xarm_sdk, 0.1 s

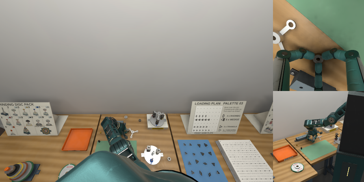R 199 404 848, 0 0 -100, -86 51 0, 21, tips 0 -20 136, 16 9 136, -16 9 136. Base. Head 50 46. Camera 82 62 1729, 45 53 -72, 76 -65 0
arm.set_servo_cartesian([198.5, 403.8, 847.6, -179.8, 0.0, -120.8])
arm.set_gripper_position(119)
arm.move_thumb(0.0, -19.6, 135.7)
arm.move_index(15.8, 9.1, 135.8)
arm.move_middle(-15.6, 9.0, 135.8)
base.move(0.0, 0.0, 0.0)
head.move(49.8, 46.0)

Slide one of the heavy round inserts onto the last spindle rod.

arm.set_servo_cartesian([198.5, 403.9, 847.9, -179.9, 0.0, -120.8])
arm.set_gripper_position(34)
arm.move_thumb(0.0, -15.9, 133.4)
arm.move_index(8.4, 5.1, 131.5)
arm.move_middle(-8.2, 4.9, 131.5)
head.move(49.7, 46.0)
